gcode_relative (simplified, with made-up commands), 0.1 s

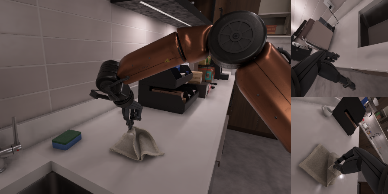R 304 -601 105, -1 1 -100, -75 -66 0, 0, tips 11 34 104, 14 43 105, 5 38 53, -9 36 47. L 537 51 121, 0 0 -100, -100 0 0, 81, tips 13 10 103, 18 -89 104, 3 -89 105, -11 -90 102. Camera 417 -61 372, -28 -92 -28, -96 28 3

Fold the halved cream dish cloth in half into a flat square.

T1 G91 G1 X6.0 Y-4.4 Z-6.0
